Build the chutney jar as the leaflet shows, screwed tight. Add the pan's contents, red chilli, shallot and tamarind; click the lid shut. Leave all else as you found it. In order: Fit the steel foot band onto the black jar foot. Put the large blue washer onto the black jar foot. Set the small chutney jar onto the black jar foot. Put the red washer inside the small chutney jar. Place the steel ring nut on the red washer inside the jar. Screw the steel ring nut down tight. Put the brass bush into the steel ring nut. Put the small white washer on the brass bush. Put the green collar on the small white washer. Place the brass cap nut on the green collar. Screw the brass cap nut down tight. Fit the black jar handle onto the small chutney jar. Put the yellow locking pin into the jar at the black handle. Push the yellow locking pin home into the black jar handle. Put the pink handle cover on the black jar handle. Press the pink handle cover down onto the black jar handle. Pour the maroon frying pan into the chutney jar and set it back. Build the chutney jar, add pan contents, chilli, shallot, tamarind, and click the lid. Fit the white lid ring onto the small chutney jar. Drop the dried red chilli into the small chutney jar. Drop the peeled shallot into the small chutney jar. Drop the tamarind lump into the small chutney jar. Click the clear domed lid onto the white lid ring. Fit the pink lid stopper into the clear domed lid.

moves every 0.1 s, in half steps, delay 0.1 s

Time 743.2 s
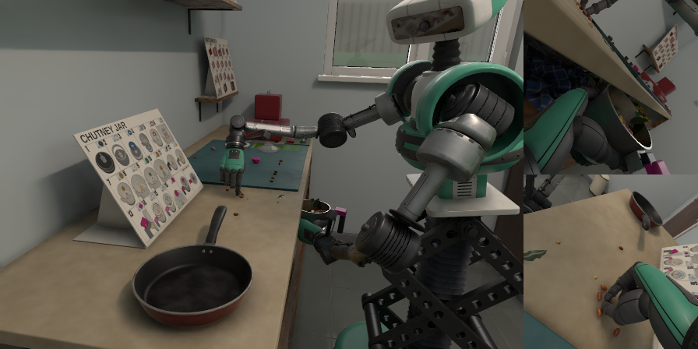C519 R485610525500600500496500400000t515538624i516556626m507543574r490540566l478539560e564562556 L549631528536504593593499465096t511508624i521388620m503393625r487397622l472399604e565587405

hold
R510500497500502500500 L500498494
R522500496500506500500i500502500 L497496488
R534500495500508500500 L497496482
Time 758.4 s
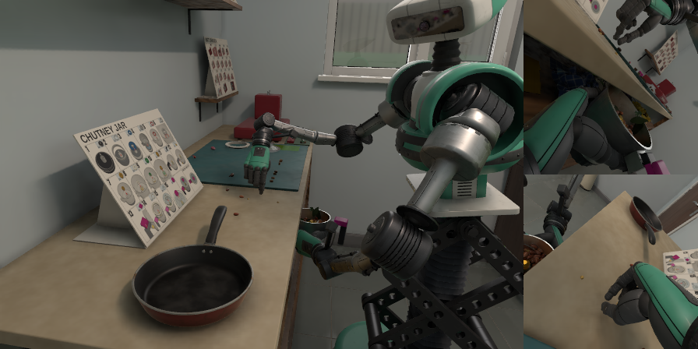C519 R501605519499600501484501401000t516538624i516556625m507543574r490540566l478539560e582574568 L546632509536505593593499464096t511508624i521388620m503393625r487397622l472399604e563581392

R412500501498506500500 L500496498
R438508501498504500500
R464516501500504502500
R486520503
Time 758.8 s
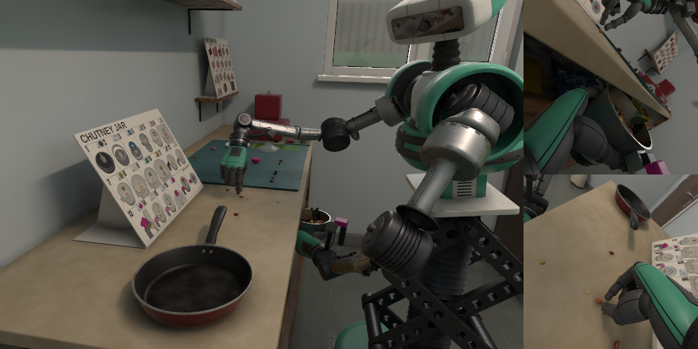C519 R485607519502600500480500402000t516538624i516556625m507543574r490540566l478539560e568566558 L546632509536504593593499464096t511508624i521388620m503393625r487397622l472399604e563580391

R496518502
hold
hold
hold
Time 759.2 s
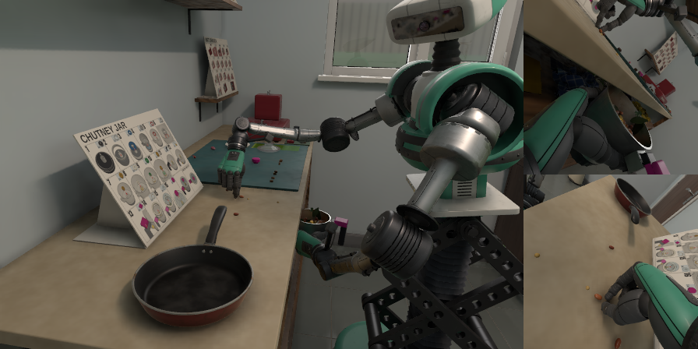C519 R484610520500600500479500402000t516538624i516556625m507543574r490540566l478539560e567566556 L546632509536505593593499464096t511508624i521388620m503393625r487397622l472399604e563580391

R502500500
hold
hold
Ri500499500
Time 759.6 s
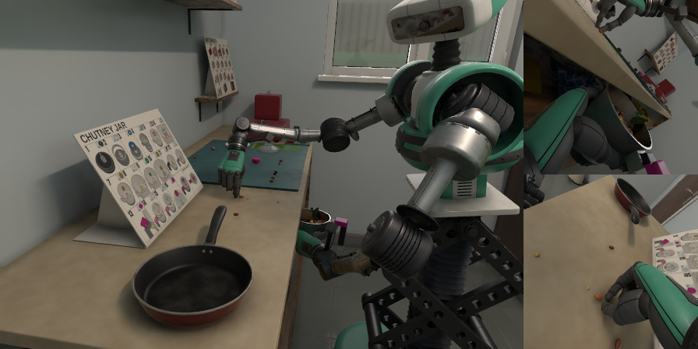C519 R484610520500600500479500402000t516538624i516556625m507543574r490540566l478539560e567566557 L546632509536505593593499464096t511508624i521388620m503393625r487397622l472399604e563580391

hold
hold
hold
hold
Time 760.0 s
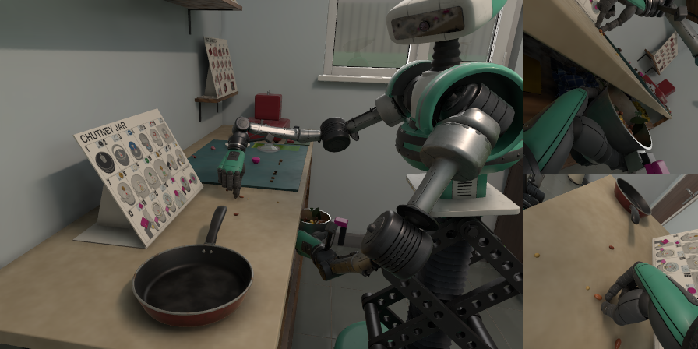C519 R484610520500600500479500402000t516538624i516556626m507543574r490540566l478539560e567566557 L546632509536505593593499464096t511508624i521388620m503393625r487397622l472399604e563580391

hold
hold
hold
hold
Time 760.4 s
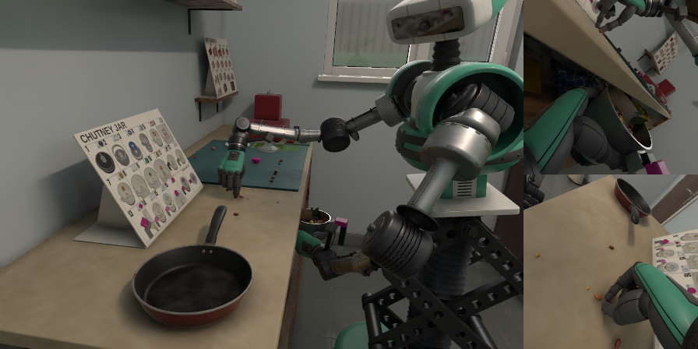C519 R484610520500600500479500402000t516538624i516556626m507543574r490540566l478539560e567566557 L546632509536504593593499464096t511508624i521388620m503393625r487397622l472399604e563580391

hold
hold
hold
hold
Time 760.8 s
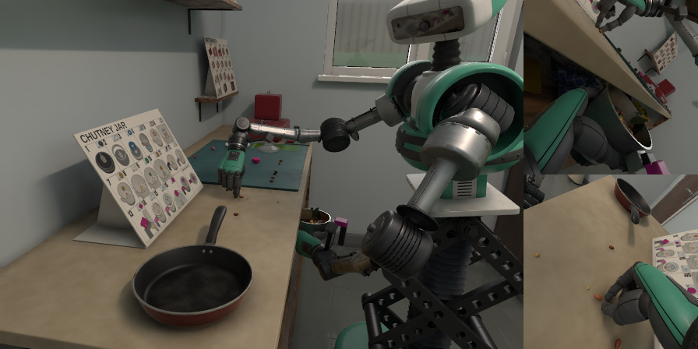C519 R484610520500600500479500402000t516538624i516556626m507543574r490540566l478539560e567566557 L546632509536505593593499464096t511508624i521388620m503393625r487397622l472399604e563580391

hold
hold
hold
hold
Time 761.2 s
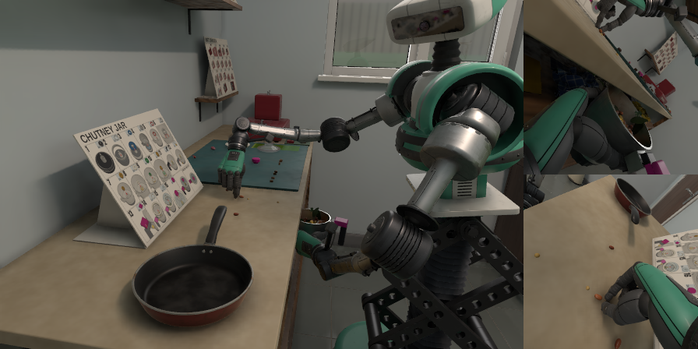C519 R484610520500600500479500402000t516538624i516556626m507543574r490540566l478539560e567566557 L546632509536505593593499464096t511508624i521388620m503393625r487397622l472399604e563580391

hold
hold
hold
hold
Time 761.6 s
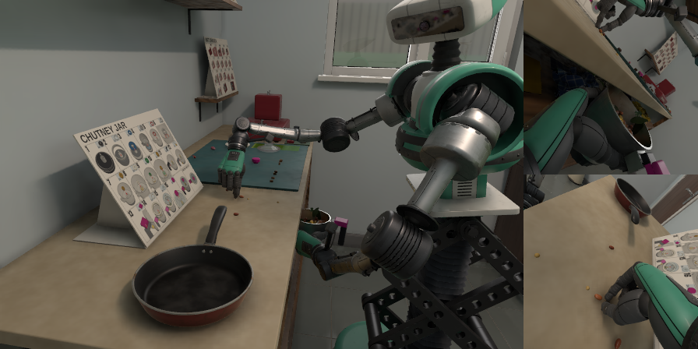C519 R484610520500600500479500402000t516538624i516556626m507543574r490540566l478539560e567566557 L546632509536505593593499464096t511508624i521388620m503393625r487397622l472399604e563580391

hold
hold
hold
hold
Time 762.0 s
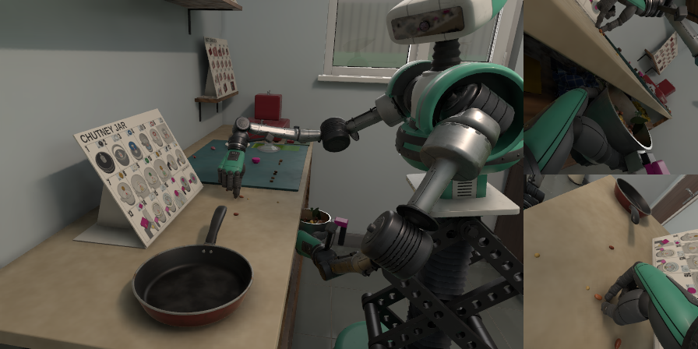C519 R484610520500600500479500402000t516538624i516556626m507543574r490540566l478539560e567566557 L546632509536505593593499464096t511508624i521388620m503393625r487397622l472399604e563580391

hold
hold
hold
hold
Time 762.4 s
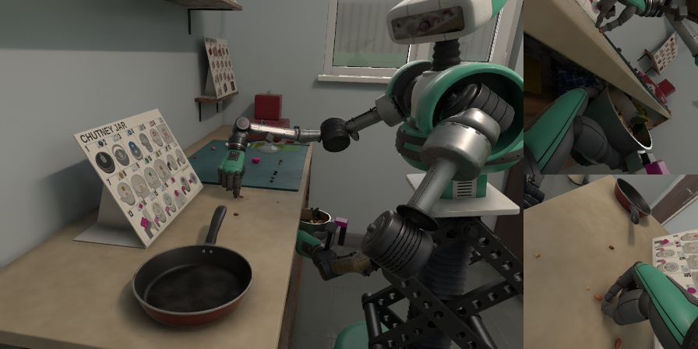C519 R484610520500600500479500402000t516538624i516556626m507543574r490540566l478539560e567566557 L546632509536505593593499464096t511508624i521388620m503393625r487397622l472399604e563580391

hold
hold
hold
hold
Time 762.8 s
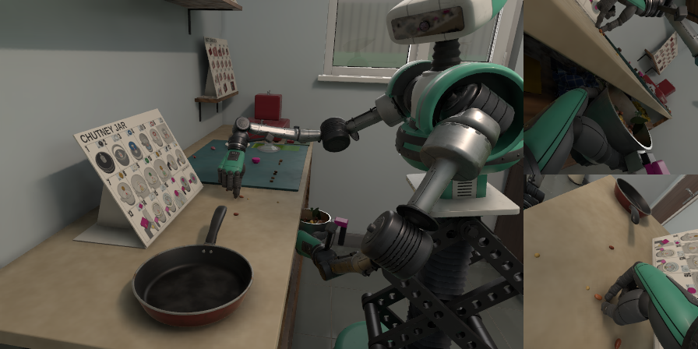C519 R484610520500600500479500402000t516538624i516556626m507543574r490540566l478539560e567566557 L546632509536505593593499464096t511508624i521388620m503393625r487397622l472399604e563580391

hold
hold
hold
hold
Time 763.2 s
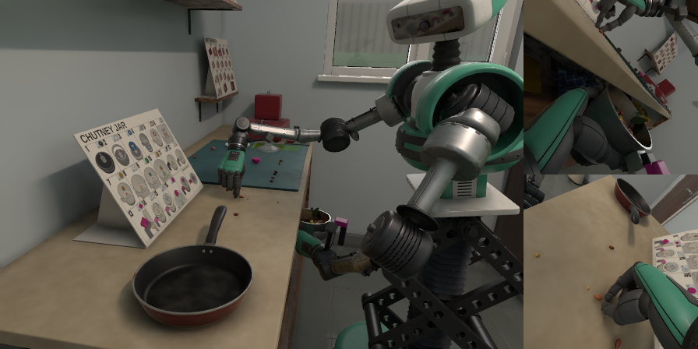C519 R484610520500600500479500402000t516538624i516556626m507543574r490540566l478539560e567566557 L546632509536505593593499464096t511508624i521388620m503393625r487397622l472399604e563580391

hold
hold
hold
hold
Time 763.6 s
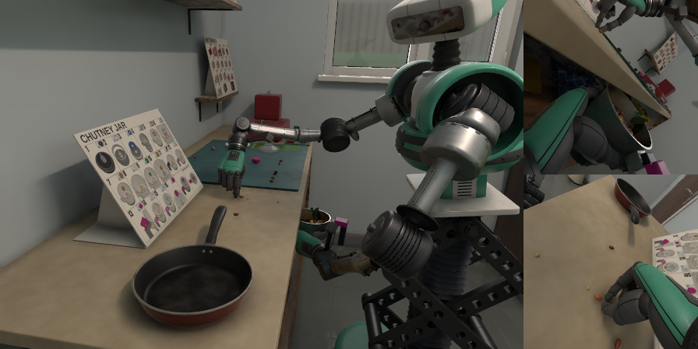C519 R484610520500600500479500402000t516538624i516556626m507543574r490540566l478539560e567566557 L546632509536505593593499464096t511508624i521388620m503393625r487397622l472399604e563580391

Ri500499499
hold
hold
R510500497500504500500
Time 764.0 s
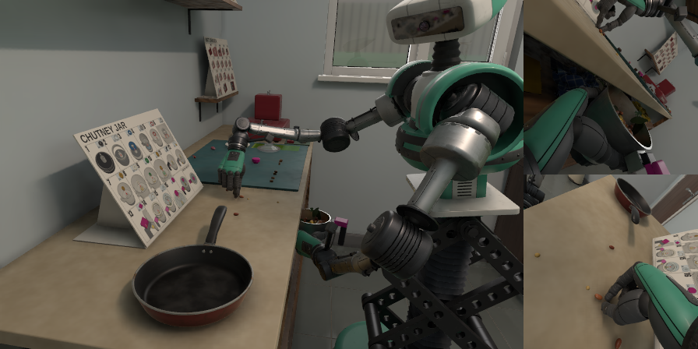C519 R484610520500600500479500402000t516538624i516555625m507543574r490540566l478539560e567566557 L546632509536505593593499464096t511508624i521388620m503393625r487397622l472399604e563580391

R522500494500508500500i500501501
R533500489500508500500
R539500487500508500500t500500501
R541502485
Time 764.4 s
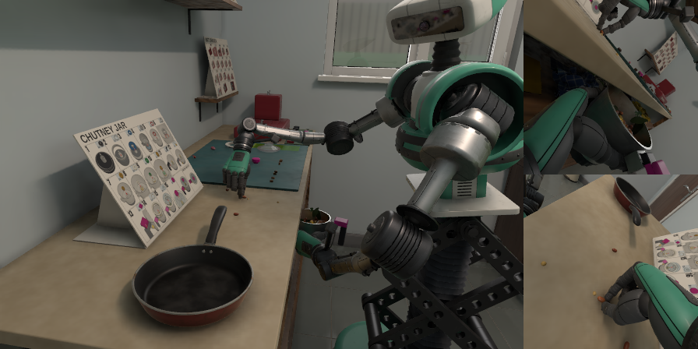C519 R489610518500600500475500403000t515538624i516555625m507543574r490540566l478539560e571570559 L546632509536505593593499464096t511508624i521388620m503393625r487397622l472399604e563580391

R543502484
R543502484500498500500t500500499
R543502486500496500500
R543502488500496498500
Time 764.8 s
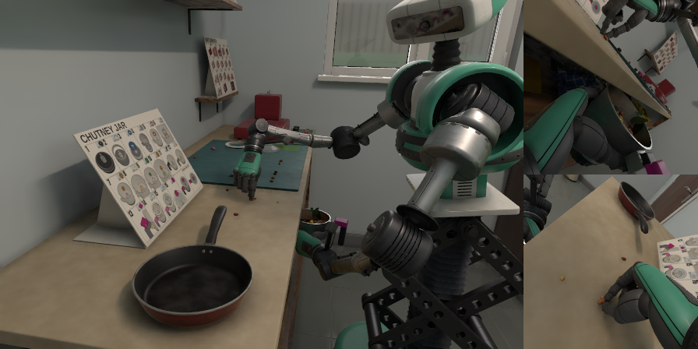C519 R497609515499600501474500403000t514538624i516555625m507543574r490540566l478539560e578574563 L546632509536505593593499464096t511508624i521388620m503393625r487397622l472399604e563580391

R543502488500496498500
R543502488500496498500i499501500
R543502488500494498500
R545502488
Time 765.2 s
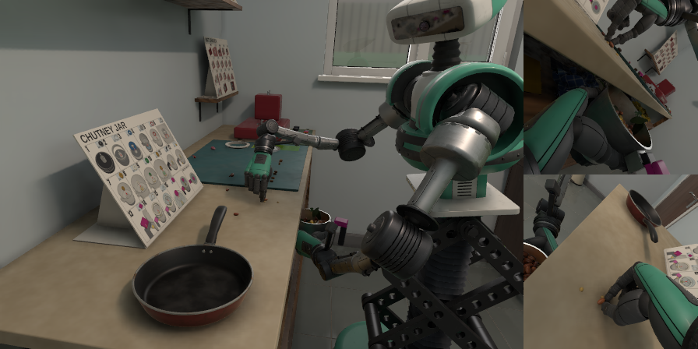C519 R506609513500600500477500403000t515538624i516555625m507543574r490540566l478539560e584577566 L546632509536504593593499464096t511508624i521388620m503393625r487397622l472399604e563580391

R545502488500496500500i499502501
R543502490500496500500
R543502490500496498500
R543504490500496498500
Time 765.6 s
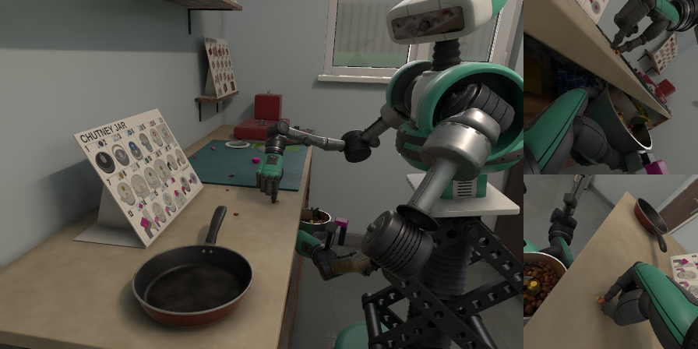C519 R515609511499600500479500402000t515538624i516556626m507543574r490540566l478539560e590579569 L546632509536505593593499464096t511508624i521388620m503393625r487397622l472399604e563580391

R546504492500494500500i500501500
R546504492
R546504492500496498500
R544504494500496498500
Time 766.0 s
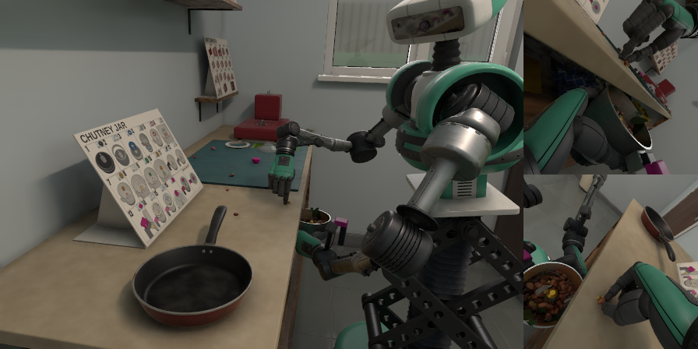C519 R524609509499600500482500402000t515538624i516556626m507543574r490540566l478539560e596580572 L546632509536505593593499464096t511508624i521388620m503393625r487397622l472399604e563580391

R544504494502496498500
R544504492502496498500
R542504493500496498500i500502500
R534504495500496500500
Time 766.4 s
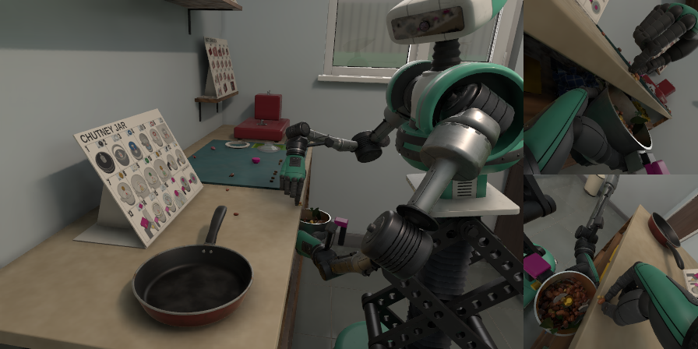C519 R533609508500600500485500401000t515538624i516556626m507543574r490540566l478539560e601581574 L546632509536504593593499464096t511508624i521388620m503393625r487397622l472399604e563580391

R524502496
R512502499
hold
Rt500500501i500499500
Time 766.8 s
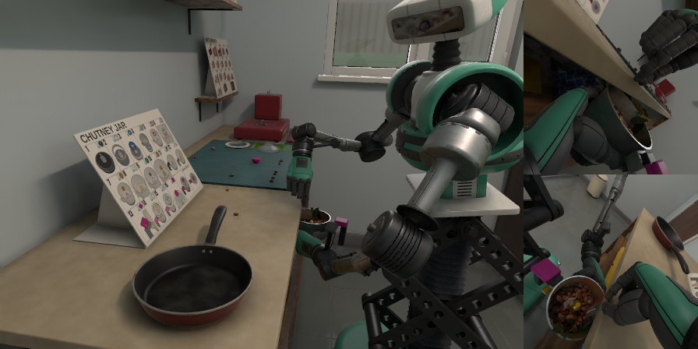C519 R537609507500600500486500401000t515538624i516557626m507543574r490540566l478539560e604581576 L546632509536505593593499464096t511508624i521388620m503393625r487397622l472399604e563580391

hold
hold
Ri500499500
Rt500498500
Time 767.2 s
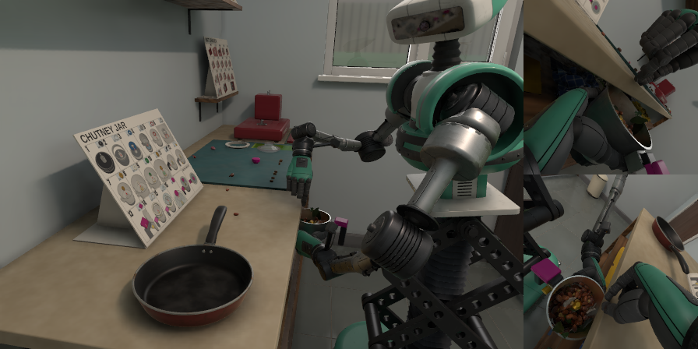C519 R537609507500600500486500401000t515539624i516556626m507543574r490540566l478539560e604580576 L546632509536505593593499464096t511508624i521388620m503393625r487397622l472399604e563580391

hold
hold
hold
Rt500498501
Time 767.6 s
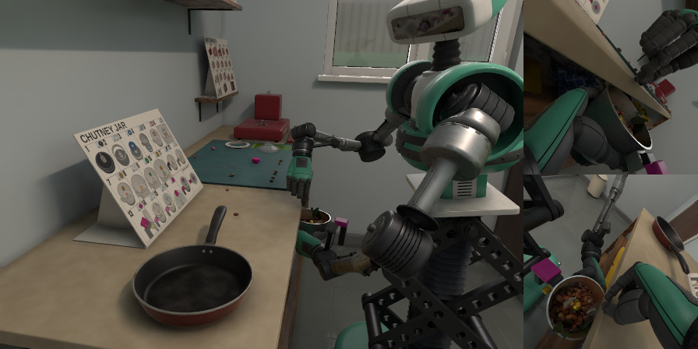C519 R537609507500600500486500401000t515538624i516556626m507543574r490540566l478539560e604580576 L546632509536505593593499464096t511508624i521388620m503393625r487397622l472399604e563580391

hold
hold
R496490500
R490480505500502500500
